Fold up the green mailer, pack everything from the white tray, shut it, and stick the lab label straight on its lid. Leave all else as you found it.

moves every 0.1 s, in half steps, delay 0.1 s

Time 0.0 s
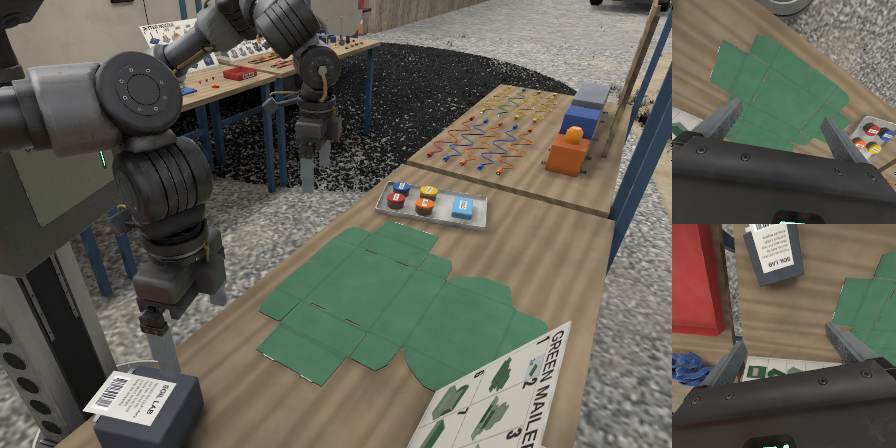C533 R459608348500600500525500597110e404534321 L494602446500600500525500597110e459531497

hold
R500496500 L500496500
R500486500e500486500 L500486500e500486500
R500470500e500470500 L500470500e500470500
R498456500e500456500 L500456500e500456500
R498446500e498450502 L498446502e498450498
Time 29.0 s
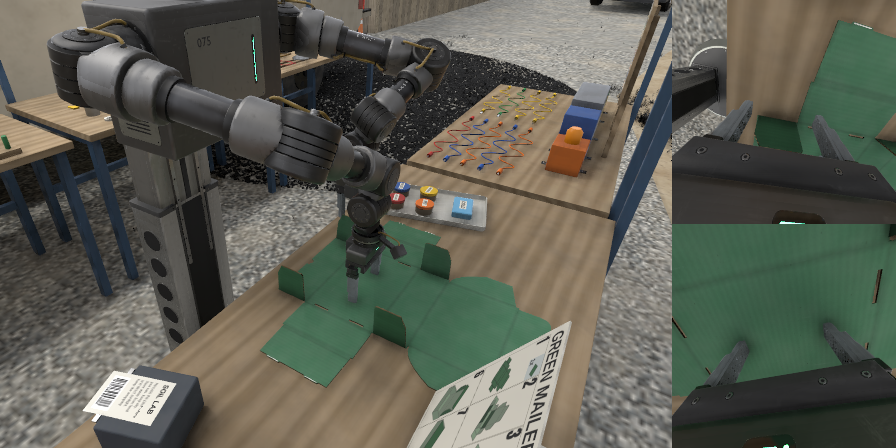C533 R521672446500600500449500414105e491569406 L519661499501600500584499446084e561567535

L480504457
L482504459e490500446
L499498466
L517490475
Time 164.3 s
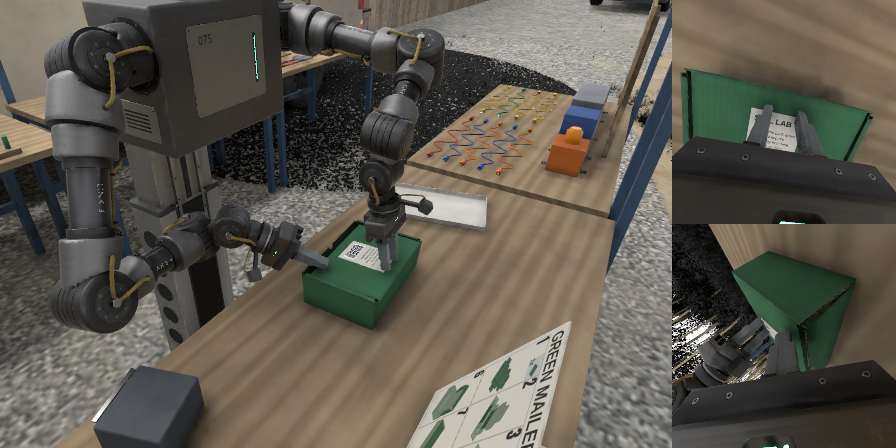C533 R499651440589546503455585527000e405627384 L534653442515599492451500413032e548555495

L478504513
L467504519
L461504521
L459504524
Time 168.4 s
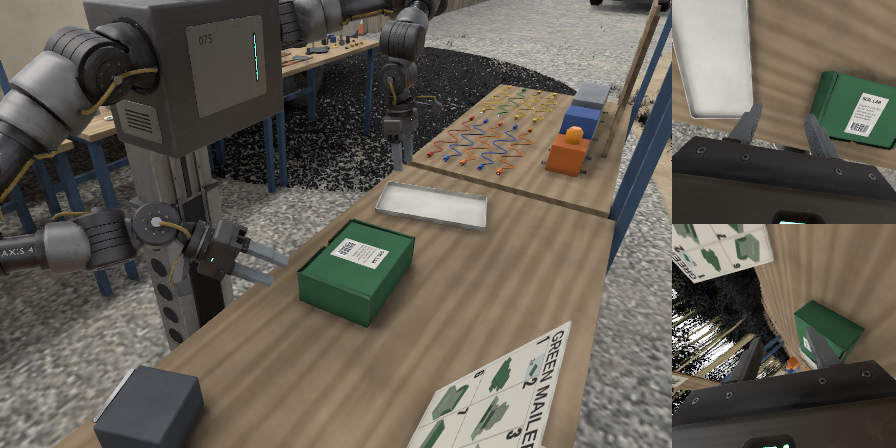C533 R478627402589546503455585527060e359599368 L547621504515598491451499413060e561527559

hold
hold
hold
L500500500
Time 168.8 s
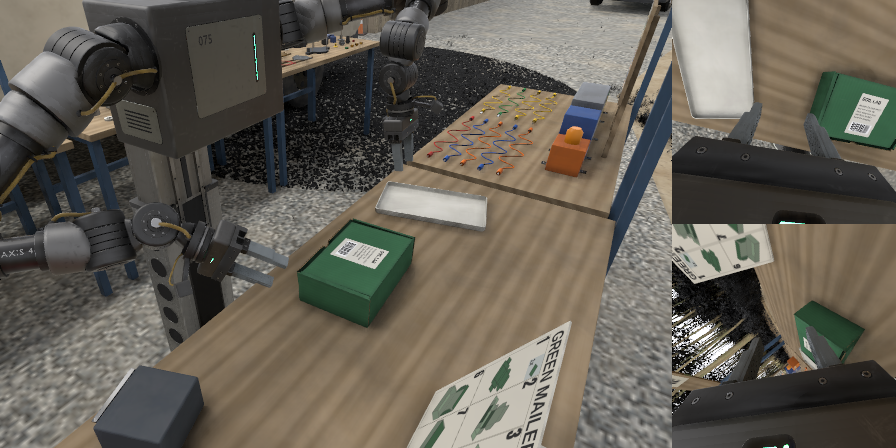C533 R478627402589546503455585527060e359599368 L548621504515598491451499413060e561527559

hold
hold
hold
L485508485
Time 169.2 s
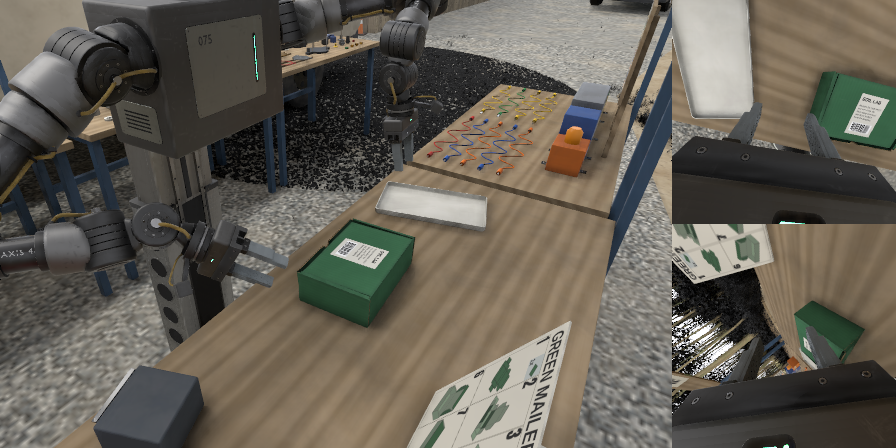C533 R478627402589546503455585527060e359599368 L548621504515598491451499413060e561527559

L471516463500500500492
L452526438e508508396
L439532422500500500487e501512368
L431538414e495520356
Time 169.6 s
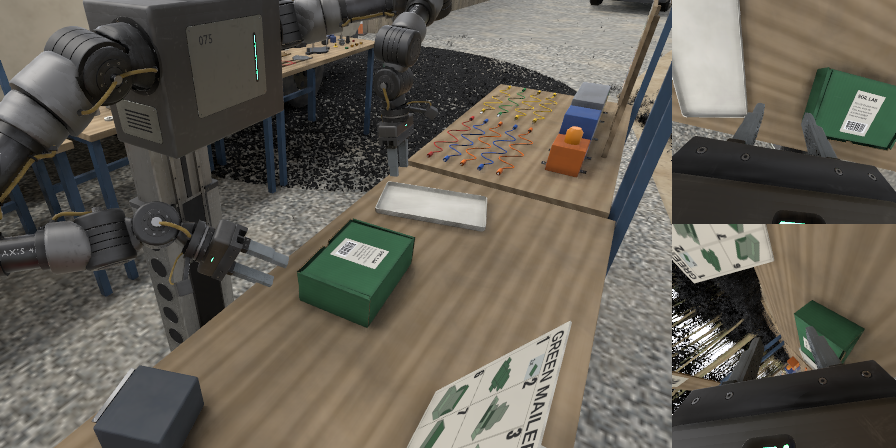C533 R478627402589546503455585527060e359599368 L543624498515598491451499413052e562528549

L429540413500500500495e482528351
L429538413
L427538415500500500494
L429538415
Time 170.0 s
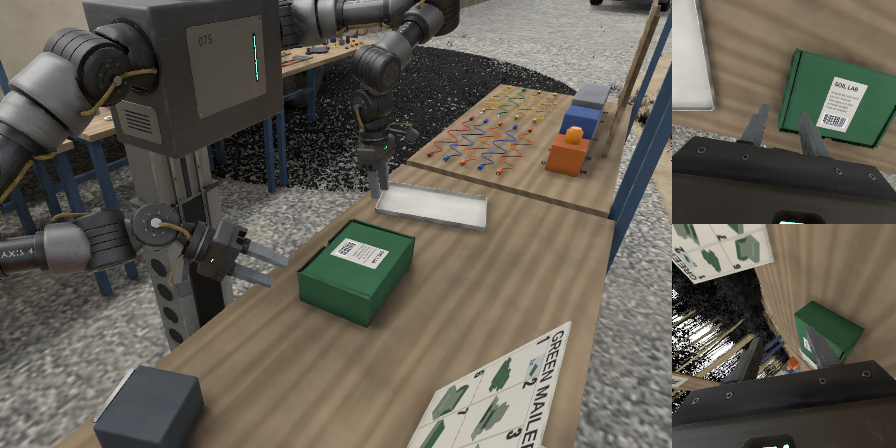C533 R478627402589546503455585527060e359599368 L529632481515598492451500413042e559533521

L429540415500500500496
L437542422
L446544434
L464548453e466540443
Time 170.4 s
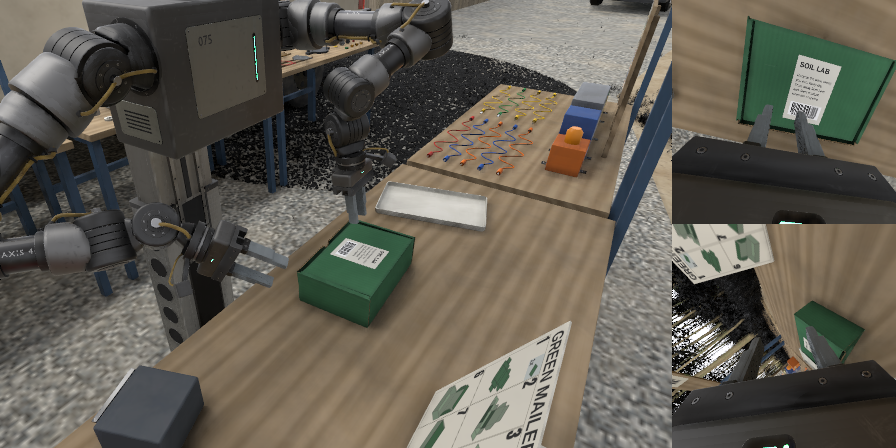C533 R478627402589546503455585527060e359599368 L516639465515599492451500413032e550541498

L477552469
L489546484
L494540492
L500528496
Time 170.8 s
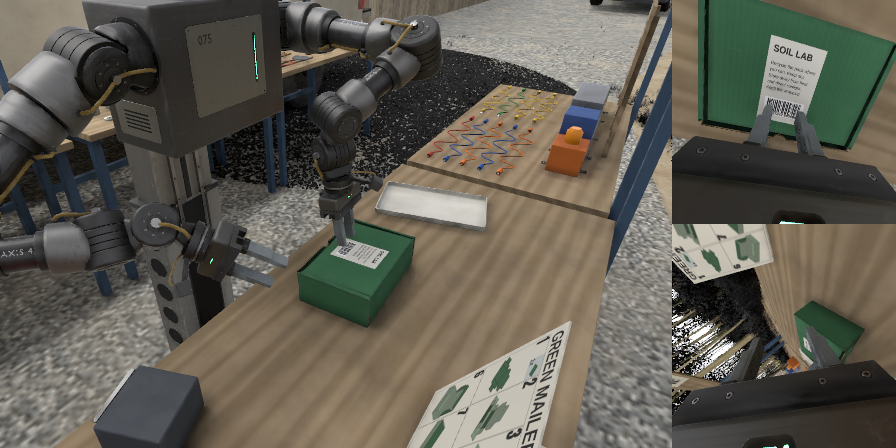C533 R478627402589546503455585527060e359599368 L510649458515599492451500413032e545549489

L500522500
L502512500
hold
hold
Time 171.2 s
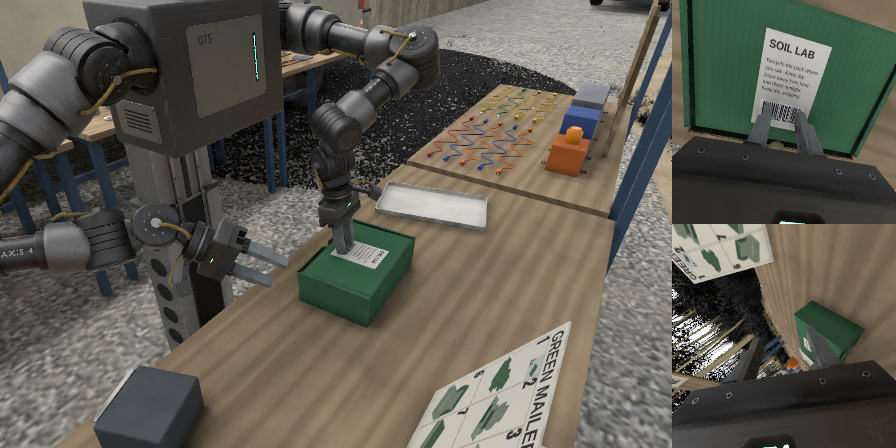C533 R478627402589546503455585527060e359599368 L510653457515598492451500413032e544553489

hold
L500482502
L500460502
L506436510
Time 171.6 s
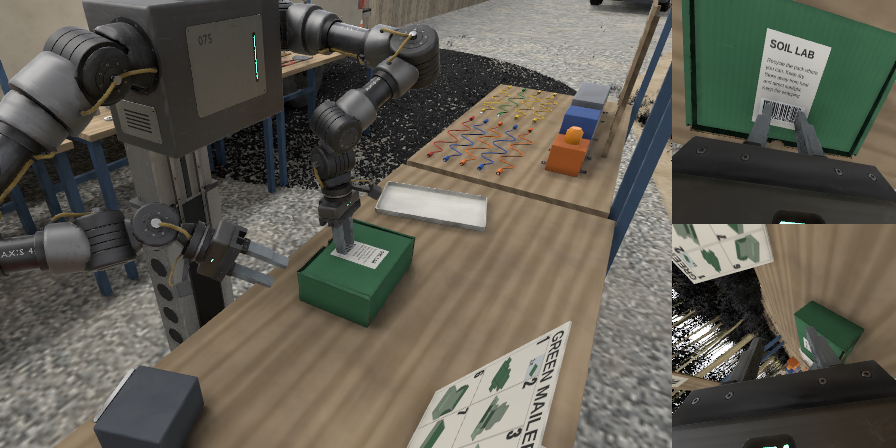C533 R478627402589546503455585527060e359599368 L510651457515599492451500413032e544552489

L517430523500500500508
L536436551
L551448572500500500514
L561458588e552454600
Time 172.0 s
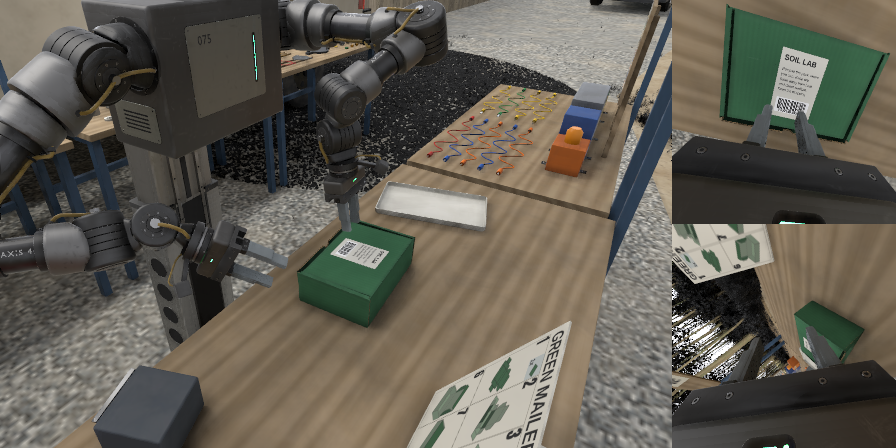C533 R478627402589546504455585528060e359599368 L514639463515598491451500413040e548542494

L563462590500500500505e546458606
L561462590e544462620
L559462590500500500509e535466625
L561464590
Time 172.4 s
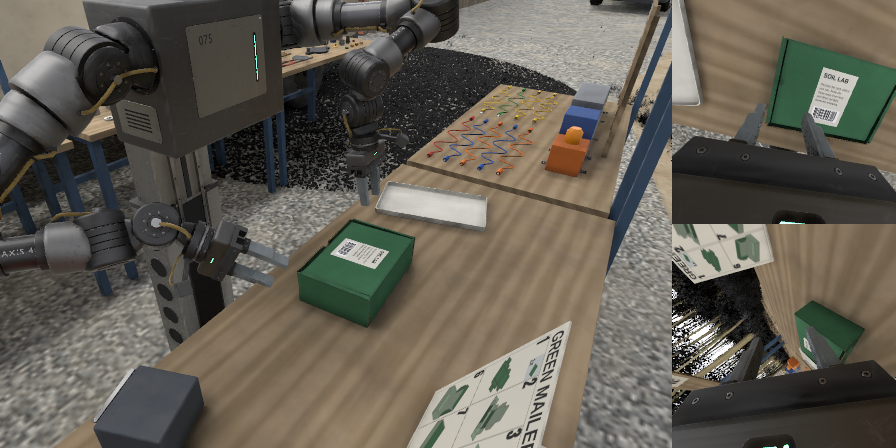C533 R478627402589546504455585527060e359599368 L526631481515598491451499413058e557534515

L561466586
L549472572
L536478555
L519486529
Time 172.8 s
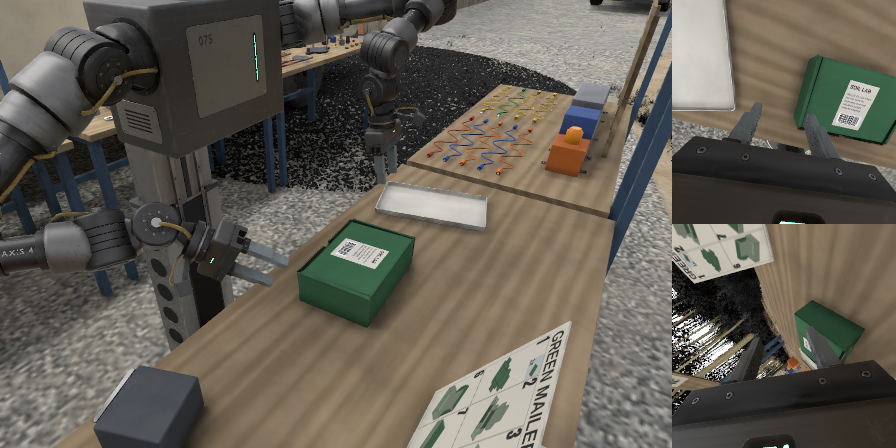C533 R479627402589546504455585527060e359599368 L537625496515598490451499413060e562529541

L508494510502500500500
hold
R500500500
hold
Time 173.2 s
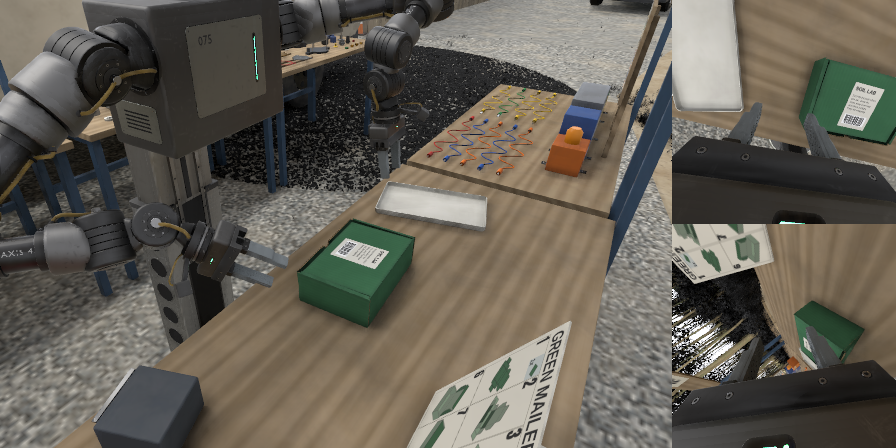C533 R478627402589546504455585527060e359599368 L539624498515598491451500413060e562528547

hold
hold
hold
hold
hold
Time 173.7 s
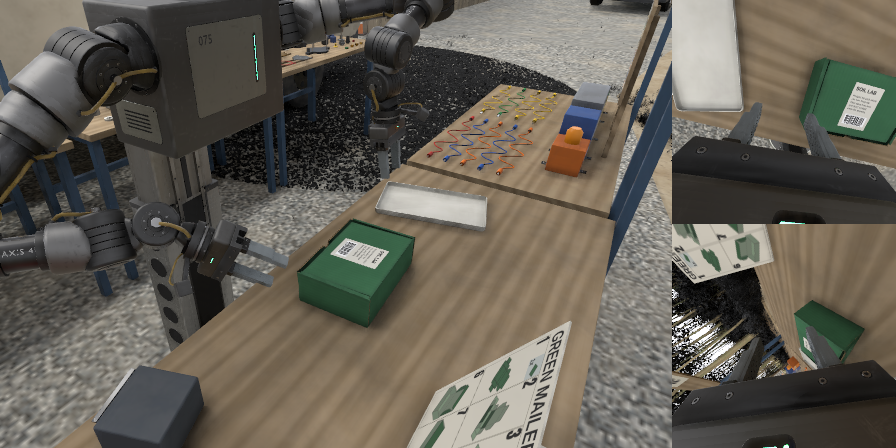C533 R478627402589546503455585527060e359599368 L539624499515599491451500413060e562528547

hold
hold
hold
hold
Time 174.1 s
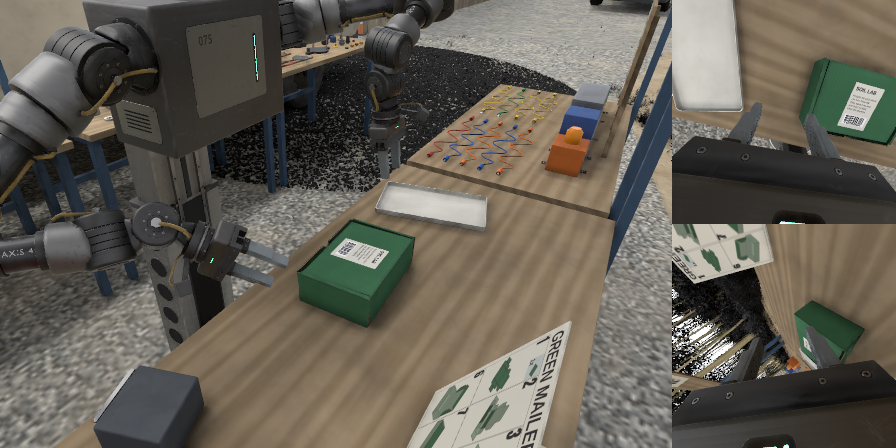C533 R478627402589546503455585527060e359599368 L539624498515599491451500413060e562528546

hold
hold
hold
hold
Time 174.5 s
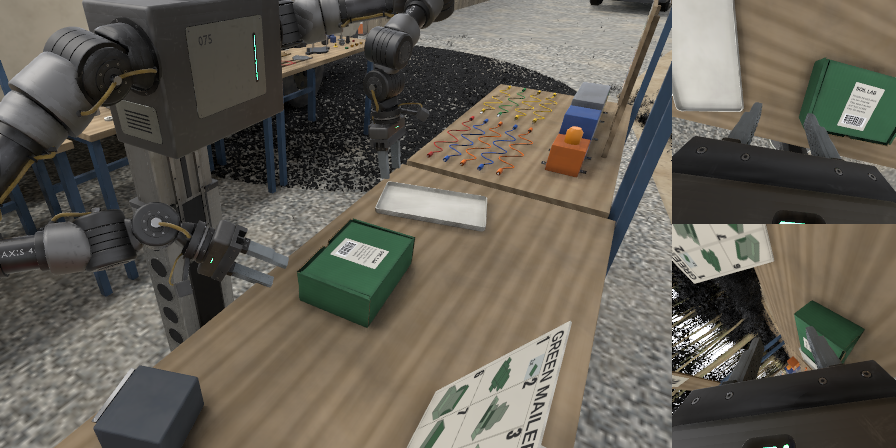C533 R478627402589546503455585527060e359599368 L539624498515599491451500413060e562528546

done
